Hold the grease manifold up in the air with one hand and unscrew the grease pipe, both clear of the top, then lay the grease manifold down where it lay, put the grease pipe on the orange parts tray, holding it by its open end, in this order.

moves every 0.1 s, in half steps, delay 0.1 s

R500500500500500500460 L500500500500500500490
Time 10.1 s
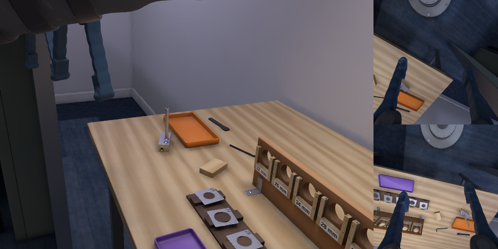C523 R457547395500600500428500570124e502491325 L416560461500600500428500569124e340511490

R501500502501502502460 L503502500500498500500
R504500505502504503460 L506504501500494497500
R506500511508510507460 L512508503499486493500
R510500520513516510460 L521514507499478488500
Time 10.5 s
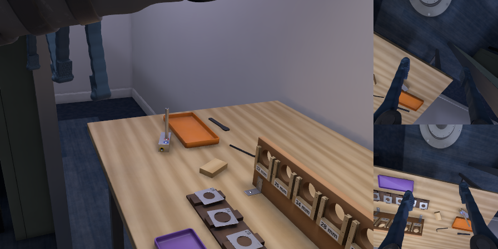C523 R457547396498600502430498571083e502492324 L417561461501600500426501567114e340512490

R515500526517522515460 L529520511499470486500
R520500532520526520463 L535524513496464482500
R523500536523530523500 L538528513495460481500
R522500538523532526500 L540528515494456479500
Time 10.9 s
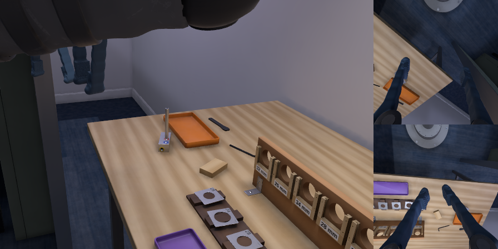C523 R460547401489599513441483579030e504498319 L422564463510599499415509552114e339518490

R522500538522532528500 L540530515493456478500
R524498540522532528500 L542528515491456479500
R524498540521532530500 L542528515490458477500e491562492
R524498540521532530500 L542528515488458479500e493564491
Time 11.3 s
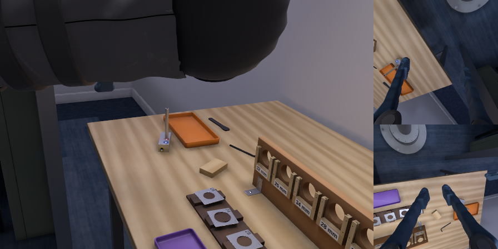C523 R464546407478593528461465585030e505506313 L429569465522597499407522528114e337527489

R524498540520530532500 L541530514488458479500
R522498538519528534500 L541530514487458480500
R522498538517528535500 L541530514486458478500
R522498538517528535500 L541528516484458480500
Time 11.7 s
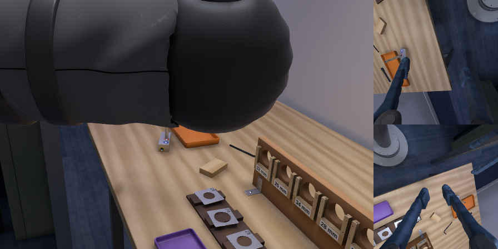C523 R468546413467585542483451586030e505513308 L436574468534594498406534503114e336537487

R524498540516528536500 L541528516483458478500
R524498537515526539500 L542528515481460479500
R525498539515524539500 L541528514481460479500
R522496538514524540500 L541528514480460478500
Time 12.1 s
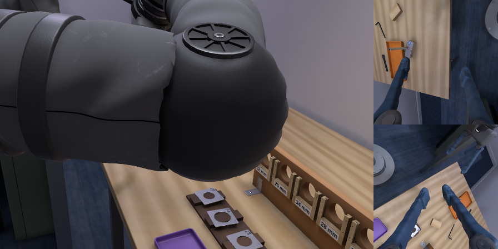C523 R472546420457572554508443582030e504520304 L443578470545589498413543477114e335547484

R522496538514522540500 L541528514478462479500e497568470
R524496540512522541500 L541528516476462479500
R525498539512520541500 L542528515476462479500
R524498537511518543500 L540528515476464479500
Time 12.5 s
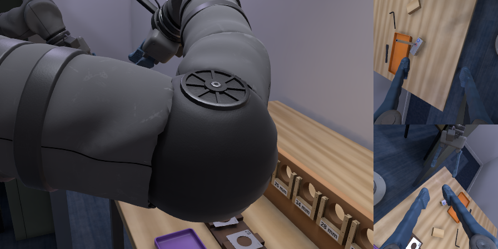C523 R476545426449557564531442576030e503527304 L450583473556583497426548453114e335557479

R523496536509516541500 L541528514474464480500
R523496533510514538500 L540528515474464480500
R518498526506512531500 L541528514471466479500
R514498517506508521500 L540528515471466479500
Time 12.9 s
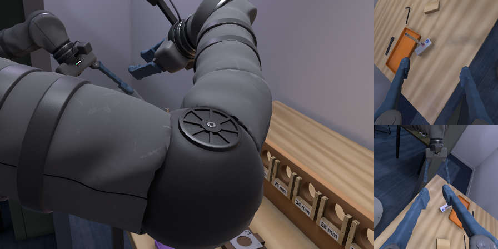C523 R479544432444542571549448570030e502534305 L457588475565576497443546432114e336567473

R506500511503506513500 L541528514470468478500
L540528515468468479500e514560443
R501500502 L540528515468470479500
L540526515467470480500
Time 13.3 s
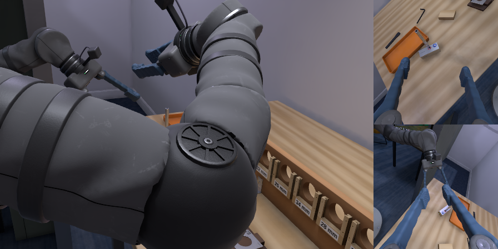C523 R480544433443538573554450568030e502536305 L463592477574567496462538416114e338576464

L540526515467470480500
L541526514464472480500
L541528514464474480500
L540528515464474480500
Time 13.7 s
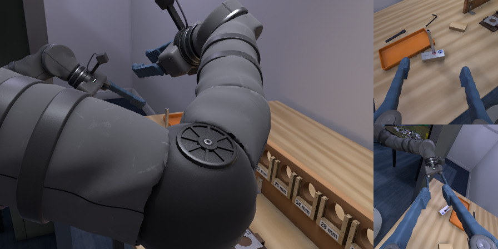C523 R480544433443538573554450568030e502536305 L470596480582557496480522405114e342584456

L537526514465476482500
L534524511468478482500
L529520511473484485500
L521514507481488489500
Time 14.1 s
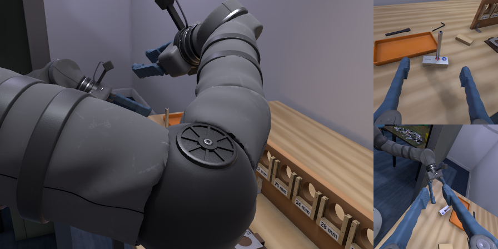C523 R480544433443538573554450568030e502536305 L476601482588548496493505400114e346588448

L512506506489492493500
hold
hold
hold
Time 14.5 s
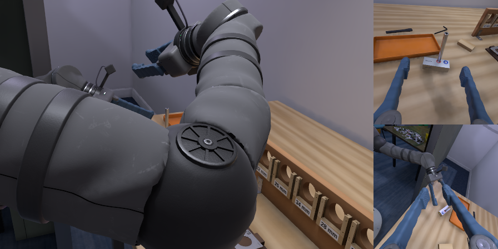C523 R480544433443538573554450568030e502536305 L477601482589545497496500400114e347589446

L504506499e508502491
L510514497
L522530493
L532540492
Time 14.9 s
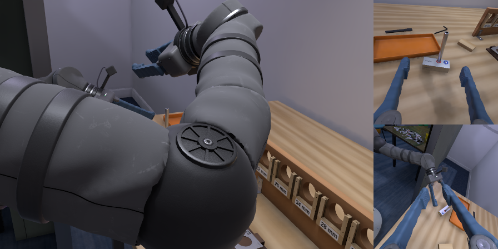C523 R480544433443538573554450568030e502536305 L479603482589545497496500400114e349589444

L539544492
L541542494
L538532496
L533522497500498500500
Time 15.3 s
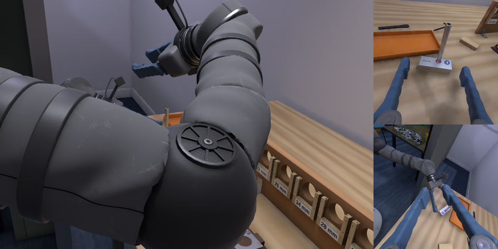C523 R480544433443538573554450568030e502536305 L486610481589545497496500400114e355589442

L524516499
L517510499
hold
hold
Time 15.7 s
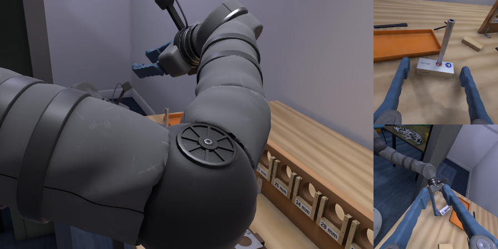C523 R480544433443538573554450568030e502536305 L489612481589545497497500400114e358588442

hold
L502500499500500500460
L500500500500500500460
L500500500500500500460
hold
L500500500500500500460
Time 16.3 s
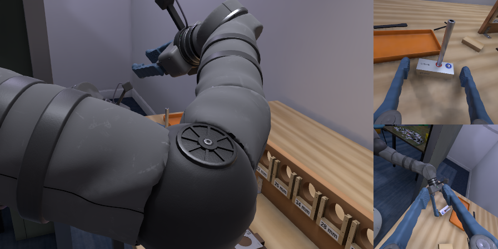C523 R480544433443538573554450568030e502536305 L489612481589545497497500400105e358588442

L500500500500500500460
L500500500500500500490
L500500500500500500490
L500500500500500500490
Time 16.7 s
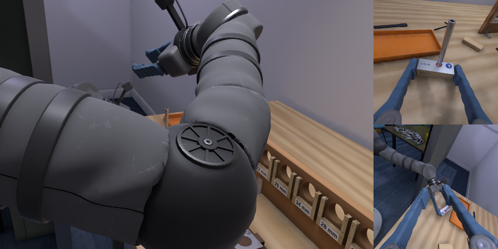C523 R480544433443538573554450568030e502536305 L489612481589545497497500400079e358588442

hold
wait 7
L500494500
L500486500
L499468498500502500500
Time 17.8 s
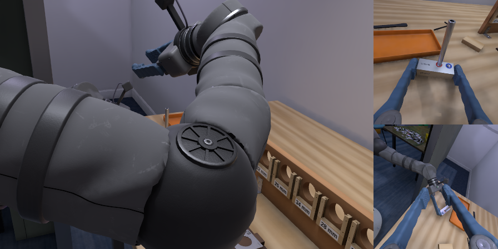C523 R480544433443538573554450568030e502536305 L489612481589545497497500400079e358588442

L498450494500504497500
R501500502501500502500 L493432485502510493500e490498510
R502500506502502506500 L489416473506514488500
R507498512503502513500 L483404462509522483500
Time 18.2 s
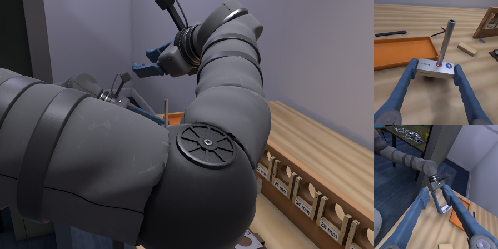C523 R480544433443537573554450568030e502536305 L488602479590543494493502400079e357587443

R511498517503504520500 L479396450510528477500
R513498526504506528500 L476392443512532473500
R508500532506506531500 L473390440512534470500e473500514
R501502540505506529500 L472390438514532469500
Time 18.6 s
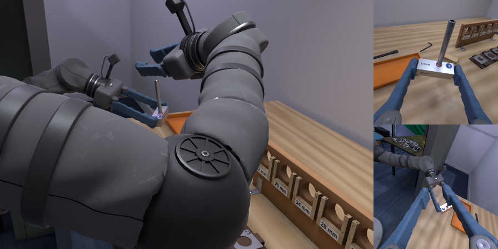C523 R482544437440528575562457565030e501540308 L484585470593531482478510403079e351587447

R490506546504504522500 L473392440512532467500
R481506548503504513500 L474400444511528469500
R475508545502502509500 L476414453509524473500
R477508536 L483434465507518479500
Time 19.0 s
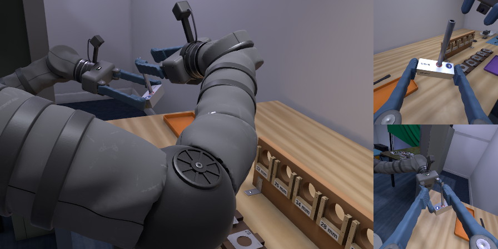C523 R480545445439520577568462563030e499545314 L480568461593517469465522409079e349587448

R483506524 L489456476505512486500
R490504513 L495474487
hold
hold
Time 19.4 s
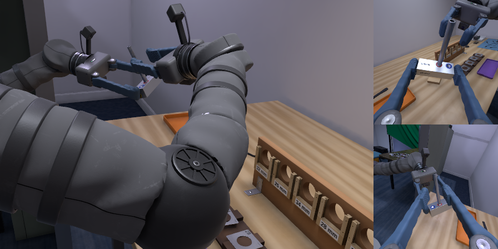C523 R477546448439519577568463563030e499546317 L479562458593512464462526411079e348587449

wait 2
R498500504
R495502509
R486504518
R480506526
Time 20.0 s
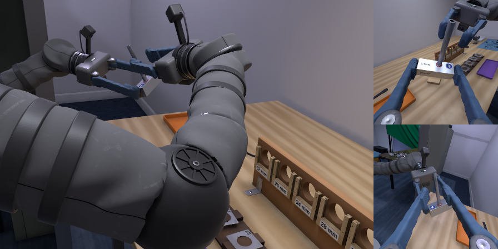C523 R477546449439519577568463563030e499546318 L479562458593512464462526411079e348587449

R476506531
R478508533
R483506526
R486504518500502500500
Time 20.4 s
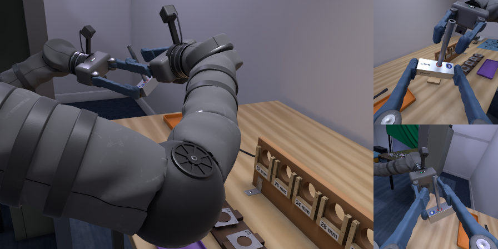C523 R473547454439519577568463563030e498547323 L479562458593512464462526411079e348587449

R493502511
hold
hold
R498500501500500500470
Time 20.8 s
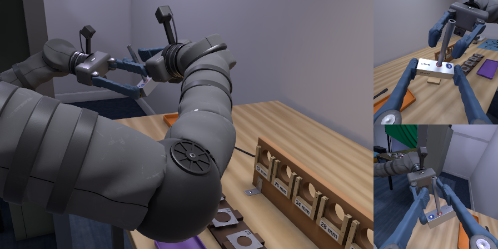C523 R472548455440519578569463563030e498548323 L479562458593512464462526411079e348587449

hold
R500500500
hold
hold
hold
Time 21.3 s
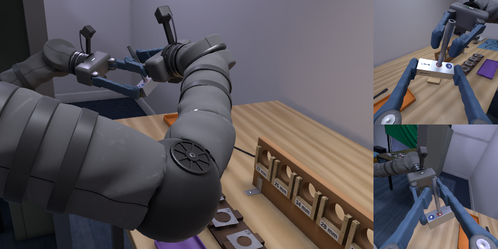C523 R472548456440519578569463563009e498548324 L479562458593512464462526411079e348587449

R500500500499498498500
R499500498493488498500
R499502498489476496500
R499502498485466497500
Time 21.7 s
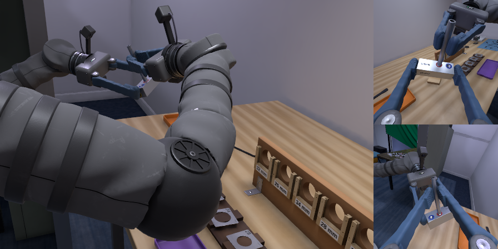C523 R472548455437521575566464565008e498546326 L479562458593512464463526411079e348587449

R499502498483462495500
R499500498481460495500
R499500498481460495500
R499500498481460495500
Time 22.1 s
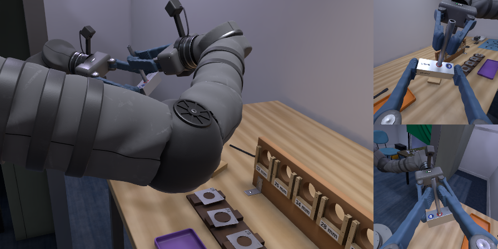C523 R471548455423529558550470581008e498538340 L479562458593512465463526411079e348587448

R500502497483462495500
R500502497483462495500
R500500497483464495500
R500498500488474497500
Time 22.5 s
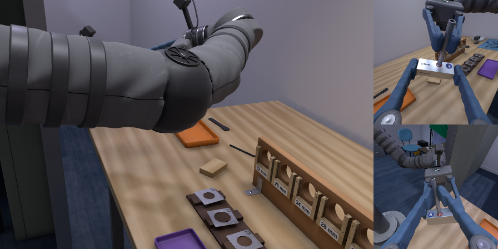C523 R471548455414535536529477593008e494527357 L479563458593513465463526411079e348587449

R500498500493486498500
hold
hold
hold
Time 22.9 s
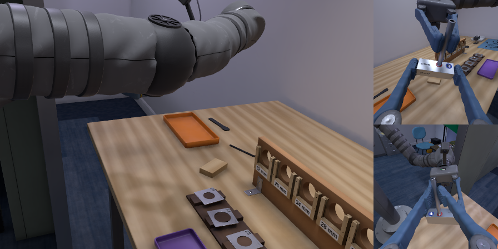C523 R471548455411537527521481596008e491524363 L479562458593513464462526411079e348587449

hold
R502500499500500500522
hold
hold
hold
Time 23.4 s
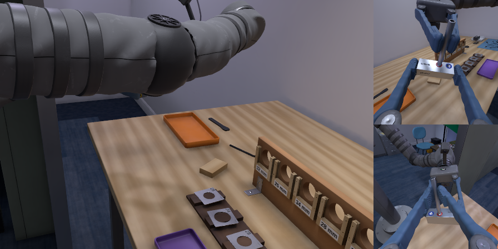C523 R472548455411537527521481596029e491524363 L479562458593512464462526411079e348587449

hold
hold
R498500501499502496500 L497500500502500503500
R497498500500504487500 L494502502504498512500
R497496500497506477500 L488500504509498521500
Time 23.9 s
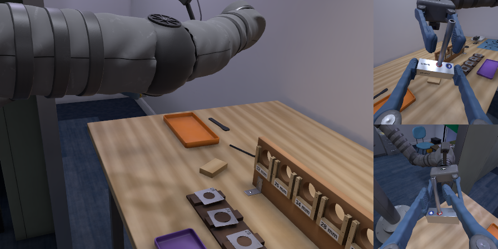C523 R471548455412538527521481596030e492524362 L478562458592513464462526411079e348586450

R499492498497510467500 L482500506511498530500e495468545
R502490499496512462500 L479500506514496537500
R503490498496514460500 L478500507514496540500
R503492498496514460500 L478500507515494542500
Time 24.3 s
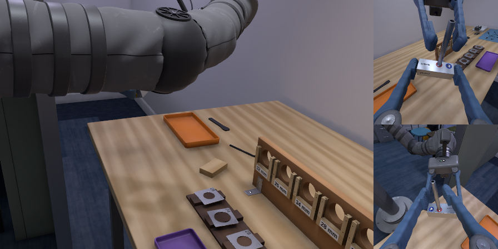C523 R471547455422554531523479595030e496519355 L476563458589531467459525412079e347580458

R503492498495514458500 L477498510515496542500
R505492496494516459500 L476498511515496542500
R506492495494516459500 L476494509515496542500
R509494495494516459500 L476494509515494542500
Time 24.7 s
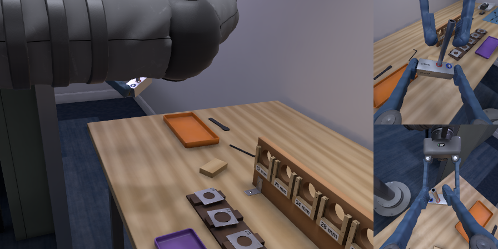C523 R472546454439572534525476594030e499513350 L472563460580554473456522413079e349568469

R509494495491516459500 L476490509516494543500
R509494495490516462500 L479490509514494540500
R508494497492514468500 L481490508512496534500
R505496496486530485500 L487492505510496525500
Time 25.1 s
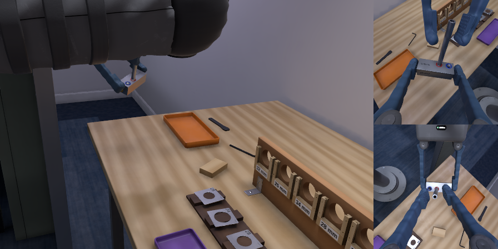C523 R473545453460585535528475593030e499505349 L469561461566573481454519413079e354554476

R503500498475564510500
R502500499463596531500
R500500500459614542500
R500500500457620546500
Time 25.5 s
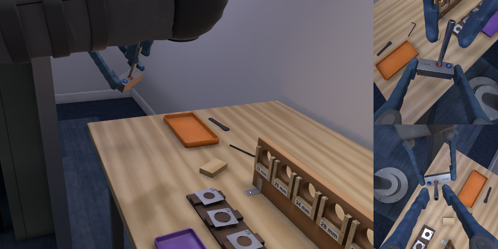C523 R474545453469588535561491578030e499504349 L467561462559579485454518413079e356550478

R500500500457622549500
R500500500457622549500
R500500500457622549500
R500500500456622547500
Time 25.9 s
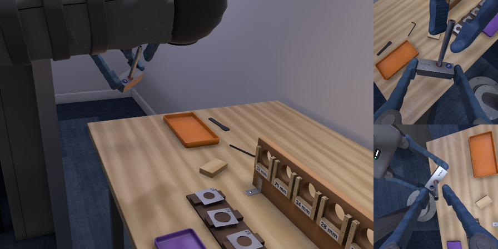C523 R474545453469588535595526519030e499505349 L467561462559579485454518413079e356550478

R500500500456624547500
R500500500456624547500
R499500498457624549500
R499500498457622549500
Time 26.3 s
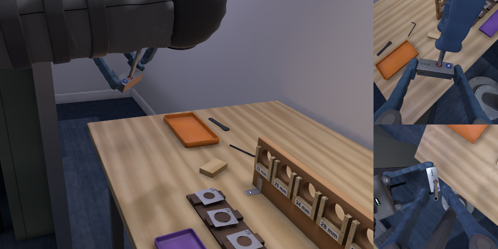C523 R474545453469588535572546448030e499506349 L467561462559579484453518413079e356550478

R500500500457622549500
R501500502457622549500
R500500500456624547500 L498500501
R500500500456624547500
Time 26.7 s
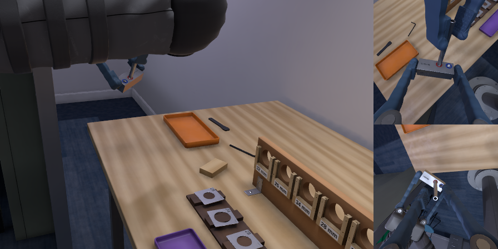C523 R474544453468588535506539408030e499508350 L467561462559579484453518413079e356550478

R500500500456622547500
R498500501457622549500
R500500500457622549500
R500500500457624549500
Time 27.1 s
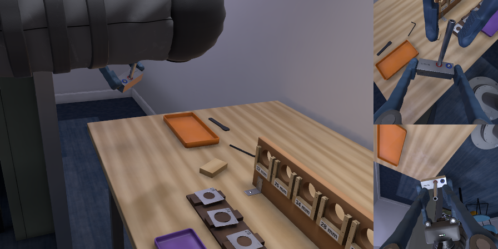C523 R474544453469588535436508423030e498511350 L467561462559579484453518413079e356550478

R500500500457624549500
R500500500462602540500
R498500501477564526500
R500500500
